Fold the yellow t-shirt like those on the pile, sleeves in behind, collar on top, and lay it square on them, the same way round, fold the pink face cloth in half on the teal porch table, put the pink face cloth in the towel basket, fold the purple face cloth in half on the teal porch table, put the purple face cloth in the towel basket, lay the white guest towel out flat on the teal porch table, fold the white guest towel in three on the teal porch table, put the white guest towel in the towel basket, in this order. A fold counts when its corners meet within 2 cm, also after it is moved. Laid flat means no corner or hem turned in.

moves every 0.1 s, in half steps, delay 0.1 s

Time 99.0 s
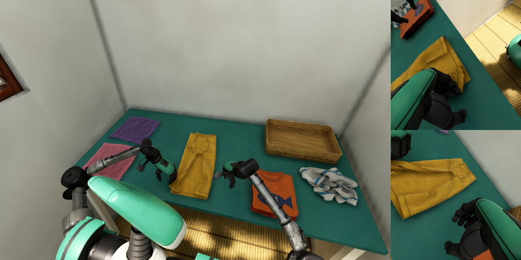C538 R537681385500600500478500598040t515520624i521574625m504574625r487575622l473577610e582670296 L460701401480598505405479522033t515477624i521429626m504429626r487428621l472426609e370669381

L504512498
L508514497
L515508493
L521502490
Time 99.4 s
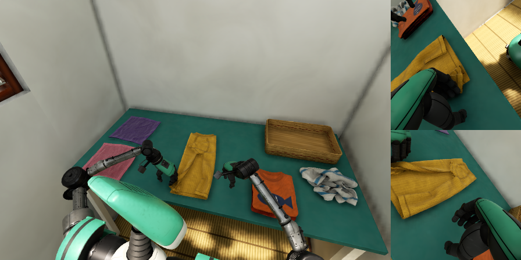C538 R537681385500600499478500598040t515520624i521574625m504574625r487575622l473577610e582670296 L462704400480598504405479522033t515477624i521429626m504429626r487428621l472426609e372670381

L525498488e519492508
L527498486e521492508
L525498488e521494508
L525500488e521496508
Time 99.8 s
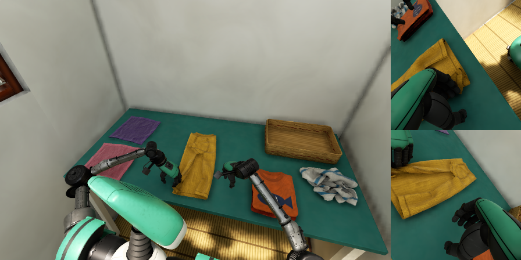C538 R537681385500600500478500598040t515520624i521574625m504574625r487575622l473577610e582670296 L467703398480598505405479522033t515477624i521429626m504429626r487428621l472426609e376669383

R502500500 L525500488e521496508
L527498488e523496508
L527498490e520494506
L527498490e522496506
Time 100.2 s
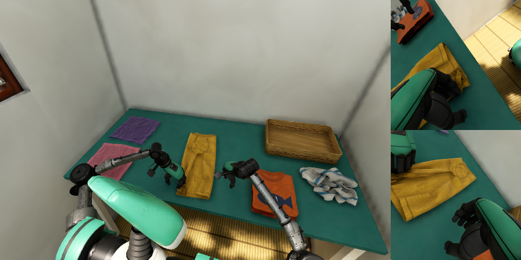C538 R537681385500600499478500598040t515520624i521574625m504574625r487575622l473577610e582670296 L472703396480598504405479522033t515477624i521429626m504429626r487428621l472426609e380668385

L525500488e522498506
L525502488e522498506
L527502490500502500500
L527500490m500499499
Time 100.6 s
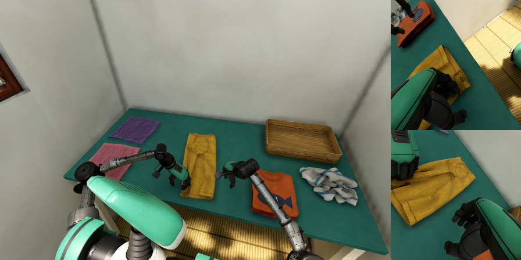C538 R537681385500600499478500598040t515520624i521574625m504574625r487575622l473577610e582670296 L478704394480598505405479522033t515477624i521429626m504429626r487428621l472426609e385667386

L525500488
L525500488
L527500488
L527500490
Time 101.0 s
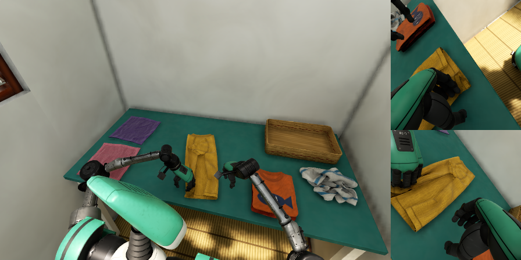C538 R537681385500600499478500598040t515520624i521574625m504574625r487575622l473577610e582670296 L484704391480598505405479523033t515477624i521429626m504429625r487428621l472426609e390667387

L525500490
L525500490
L523494492
L519488494
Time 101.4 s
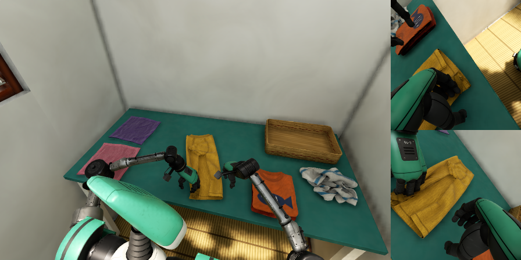C538 R537681385500600499478500598040t515520624i521574625m504574625r487575622l473577610e582670296 L490704389480598505405479523033t515477624i521429626m504429625r487428621l472426609e395667388

L511480495
L504474496
L500474498e502484498
L500478500e500484498
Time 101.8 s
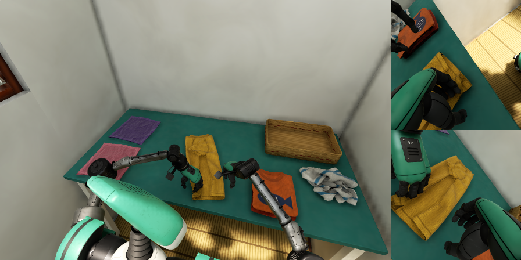C538 R537681385500600500478500598040t515520624i521574625m504574625r487575622l473577610e582670296 L491699389480598505405479523033t515477624i521429626m504428625r487428621l472426609e397664388

L500484500
L500488500
L500492500
hold
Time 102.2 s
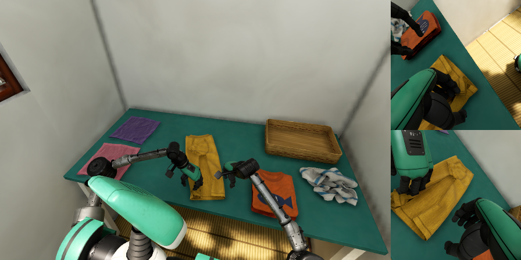C538 R537681385500600500478500598040t515520624i521574625m504574625r487575622l473577610e582670296 L491696389480598505405479523033t515477624i521429626m504428625r487428621l472426609e398663388

hold
hold
L498500500500498496500
L498498498499496492500
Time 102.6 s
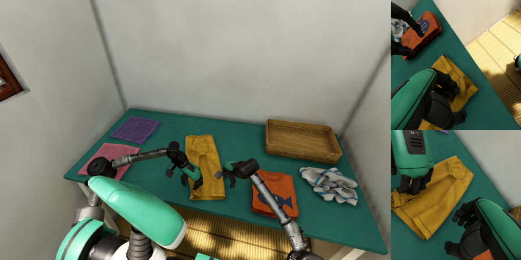C538 R537681385500600500478500598040t515520624i521574625m504574625r487575622l473577610e582670296 L491696389481598505405480522033t515477624i521429626m504428625r487428621l472426609e397663388

L496498498497496486500
L496498500496494482500
L496500500496492478500
L496500498494492473500
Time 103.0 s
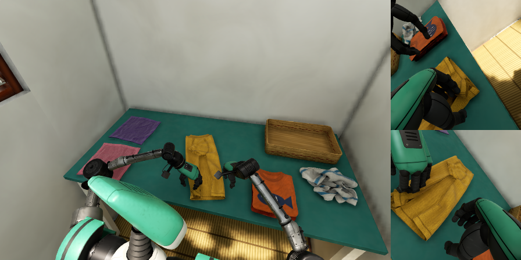C538 R537681385500600500478500598040t515520624i521574625m504574625r487575622l473577610e582670296 L491696389493600502402493518033t515477624i521429626m504428625r487428621l472426609e390667387

L494500497495492471500
L494500497495492471500
L496504498494494473500
L498512498496494476500e459524486
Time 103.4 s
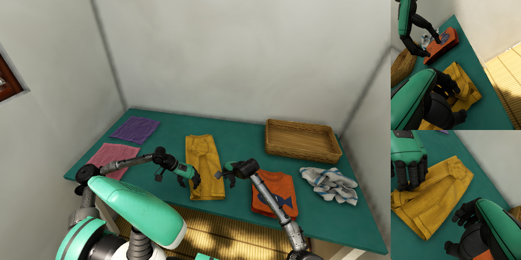C538 R537681385500600500478500598040t515520624i521574625m504574625r487575622l473577610e582670296 L491697388514599498402514513034t515477624i521429626m504428625r487428621l472426609e380673385

L500518498498496480500
L500518498498496482500
L502520498498496482500
L504518498498498482500
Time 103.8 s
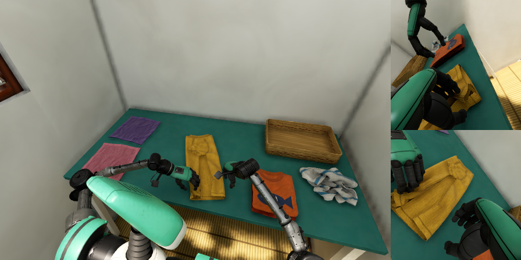C538 R537681385500600499478500598040t515520624i521574625m504574625r487575622l473577610e582670296 L492700388529596498405529509034t515477624i521429626m504428625r487428621l472426609e374678382

L510512497499500488500
L516506497
L522502496
L522502498
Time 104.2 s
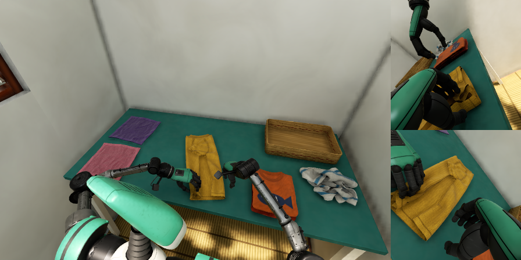C538 R537681385500600500478500598040t515520624i521574625m504574625r487575622l473577610e582669296 L496702387534594497406534509034t515477624i521429626m504428625r487428621l472426609e375681383

L518500498
L514498497
L512498497
L508500499
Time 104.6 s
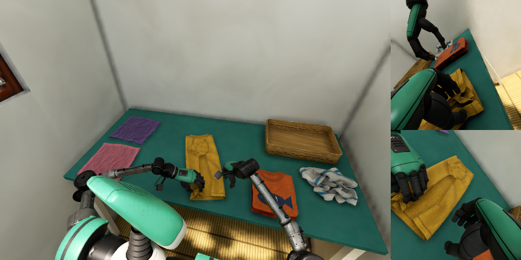C538 R537681385500600500478500598040t515520624i521574625m504574625r487575622l473577610e582669296 L499702387534594497406534509034t515477624i521429626m504428625r487428621l472426609e378681384

hold
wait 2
L500500500500500502500i500501499m500499500r500503500l500504500
L500500498499500506500t501488498i500507499m500502500r500506500l500507500
L498500498499500506500t502474492i500515496m500507498
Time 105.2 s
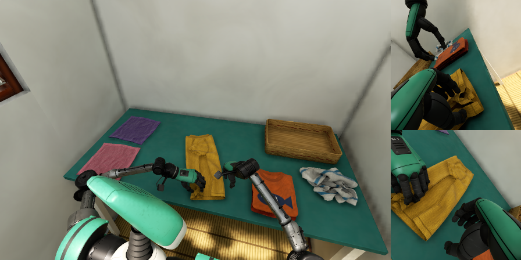C538 R537681385500600500478500598040t515520624i521574625m504574625r487575622l473577610e582669296 L500703387533594497406533509033t515477624i521430625m504428625r487430621l472428609e379680385

L498500498499498506500t504462484i499521494m500511497
L498500498501498506500t504468485i499519494m500511497r500503500l501503500
L498500498501500506500t503479490i499515495m500509498r500504500l501504500
L498500498501502508500i500518493m500507498r500505500l500505500
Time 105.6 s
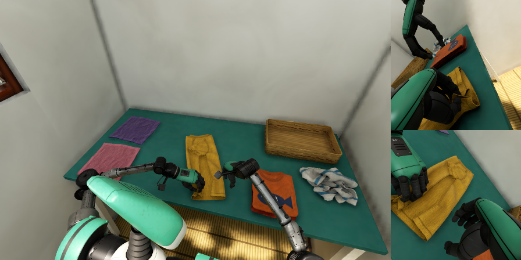C538 R537681385500600500478500598040t515520624i521574625m504574625r487575622l473577610e582669296 L499703386528596498404528508000t517452617i520440624m504439622r487435621l472434609e380679385

Lt503482491i500519493m500506499r500506500l500506500
L500500498500500504500t502486493i500518494r500505500l500505500
Lt500491496i498515495m500503500r500504500l500504500
Lt501486494i498518494m501505499r500503500l500503500
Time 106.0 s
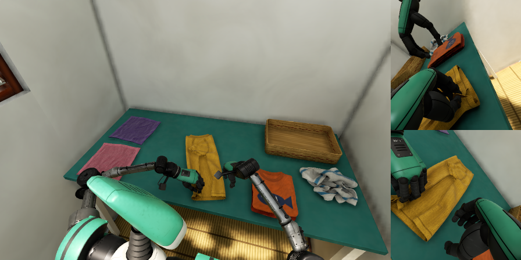C538 R537681385500600500478500598040t515520624i521574625m504574625r487575622l473577610e582669296 L499703386524597497403524508000t518451618i522440625m504442623r487442621l472440609e381678385

Lt501487494i498517494r500503500
Lt503479488i499522491m501507498l500502500
Lt503476486i499524490m500508497r500502500l500502500
Lt503476485i498525489m500508497
Lt503476485m500508497r500502500l500502500
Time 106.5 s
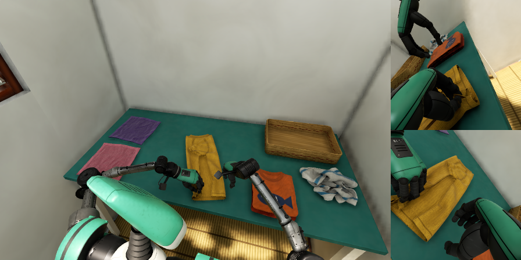C538 R537681385500600500478500598040t515520624i521574625m504574625r487575622l473577610e582669296 L499703386524597497403524508000t517451619i520440626m504444623r487446622l472444609e381678385

Lt503475485i499527489m501508497
Lr500502500l500502500
Lt502474484i496527488m500507497
Lm500508497r500502500l500502500
Li497528487
Lt503473483
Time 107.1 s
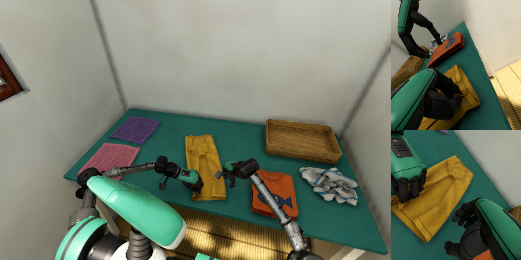C538 R537681385500600500478500598040t515520624i521574625m504574625r487575622l473577610e582669296 L499703386524597497403524508000t518450619i521440627m504447624r487449622l472447610e381678385

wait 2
L496494500r500501500
L494490499i498529487l500501500e492488499
L490484499500498500500
L488482499
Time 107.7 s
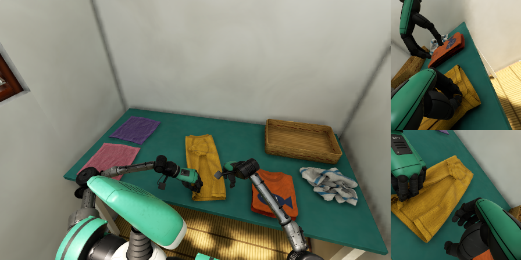C538 R537681385500600499478500598040t515520624i521574625m504574625r487575622l473577610e582670296 L497701386524597498403524508000t518450620i521440627m504447624r487450622l472448610e380676385

L484476499500498500500m500508496
L478474496500498500500
L476472498500496500500m501508496
L476474498t503473483
